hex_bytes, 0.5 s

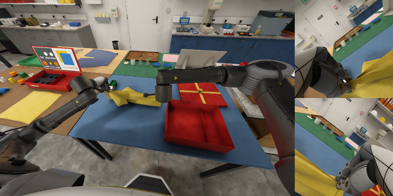R 80 469 487, 4 96 29, 14 -29 95, 0, tips 17 41 135, 26 52 135, 8 56 136, -11 51 132. L -286 468 540, 4 96 29, -14 29 -95, 0, tips 16 -38 135, 26 -54 136, 5 -54 136, -11 -52 132. Base. Head 9 46. Camera 627, 0 72 69, 100 0 0

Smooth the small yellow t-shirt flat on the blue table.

80663E88562780080DFFF8008008008008008008008008008008008007FD9C48859D5800800FFF800800800800800800800800800800800800800800800800800
